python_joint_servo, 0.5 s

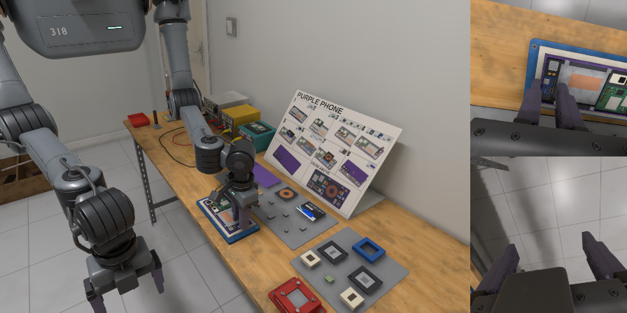R joints 33 -8 -12 57 -1 -91 15, 598 -103 99, 0 0 -100, 0 -100 0, 94. L joints 14 -4 -11 75 62 -89 40, 478 222 36, 0 0 -100, -100 -2 0, 23. Torso joints 517. Base. Camera 973 -103 603, -73 45 -52, 53 85 -1
right.servo_j([0.578, -0.139, -0.209, 0.987, -0.009, -1.580, 0.260])
right.gripper.move(0.094)
left.servo_j([0.244, -0.063, -0.194, 1.313, 1.089, -1.553, 0.703])
left.gripper.move(0.023)
torso.move(0.517)
base.move(0.000, 0.000, 0.000)

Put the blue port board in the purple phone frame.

left.servo_j([0.242, -0.071, -0.187, 1.307, 1.084, -1.543, 0.703])
left.gripper.move(0.000)
